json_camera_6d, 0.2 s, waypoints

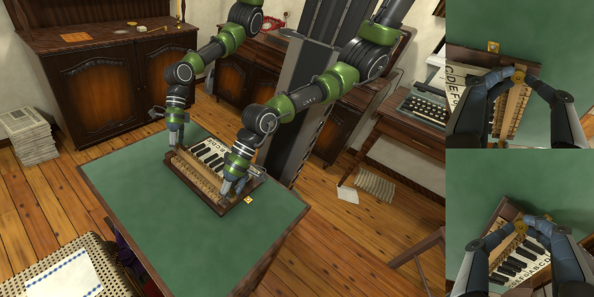R -163 -15 813, -10 74 66, 6 -66 75, 14, tips 0 -16 145, 12 14 146, -12 16 146. L 26 128 685, -11 74 66, -60 48 -64, 14, tips 0 16 144, 12 -16 146, -12 -15 146. Base. Camera 1397, 11 -74 -66
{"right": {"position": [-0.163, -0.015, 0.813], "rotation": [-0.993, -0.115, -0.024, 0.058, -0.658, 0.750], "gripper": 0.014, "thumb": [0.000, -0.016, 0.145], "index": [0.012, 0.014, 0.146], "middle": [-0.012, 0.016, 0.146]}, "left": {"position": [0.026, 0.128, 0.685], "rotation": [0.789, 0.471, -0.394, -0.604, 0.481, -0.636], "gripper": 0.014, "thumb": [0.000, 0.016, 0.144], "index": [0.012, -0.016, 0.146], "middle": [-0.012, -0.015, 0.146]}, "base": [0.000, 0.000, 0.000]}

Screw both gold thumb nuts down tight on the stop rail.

{"right": {"position": [-0.162, -0.016, 0.813], "rotation": [-0.969, -0.230, 0.094, 0.222, -0.629, 0.745], "gripper": 0.000, "thumb": [0.000, -0.001, 0.138], "index": [0.012, 0.001, 0.141], "middle": [-0.012, 0.003, 0.141]}, "left": {"position": [0.027, 0.127, 0.684], "rotation": [0.678, 0.545, -0.493, -0.726, 0.387, -0.569], "gripper": 0.000, "thumb": [0.000, 0.002, 0.138], "index": [0.012, -0.003, 0.142], "middle": [-0.012, -0.003, 0.142]}, "base": [0.000, 0.000, 0.000]}
